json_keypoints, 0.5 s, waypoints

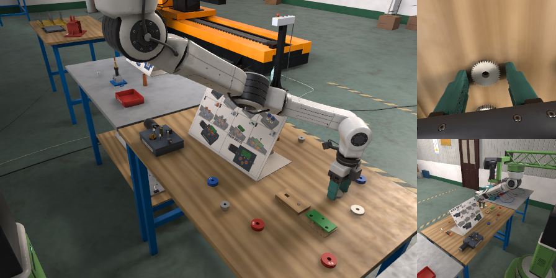R 875 -238 15, 0 1 -100, 100 5 0, 56. Base. Camera 94 -662 695, 46 72 -52, 84 -54 0
{"arm": {"points": [875.2, -239.1, 134.9, 836.9, -240.5, 15.1, 912.8, -236.4, 14.8]}, "base": [0.0, 0.0, 0.000]}

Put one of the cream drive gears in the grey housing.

{"arm": {"points": [874.5, -238.6, 134.9, 850.6, -239.8, 14.8, 899.3, -237.2, 15.0]}}
